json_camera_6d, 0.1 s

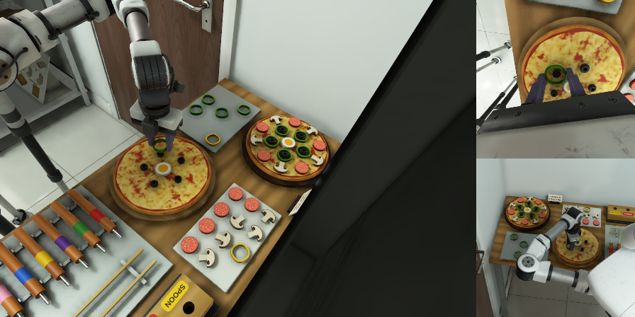R -204 -40 770, -12 60 79, 95 29 -8, 40. Base. Camera 674, 11 -61 -79
{"arm": {"position": [-0.204, -0.040, 0.770], "rotation": [0.283, -0.740, 0.610, 0.952, 0.295, -0.084], "gripper": 0.040}, "base": [0.000, 0.000, 0.000]}

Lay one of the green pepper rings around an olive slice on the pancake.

{"arm": {"position": [-0.206, -0.032, 0.767], "rotation": [0.282, -0.738, 0.613, 0.952, 0.294, -0.084], "gripper": 0.040}, "base": [0.000, 0.000, 0.000]}
